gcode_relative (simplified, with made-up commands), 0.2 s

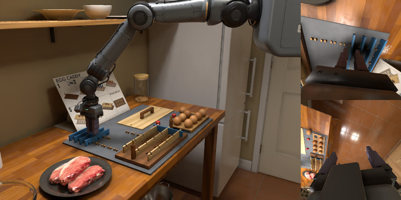R 390 -29 443, 0 0 -100, 0 -100 0, 94. L 63 814 70, 0 0 -100, 50 87 0, 24. Base. Camera -1011 487 559, 95 6 -30, 6 -100 -1

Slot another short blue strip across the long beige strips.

T2 G91 G1 X-1.4 Y2.8 Z-5.2 A0.0 B0.0 C0.3 S24.1
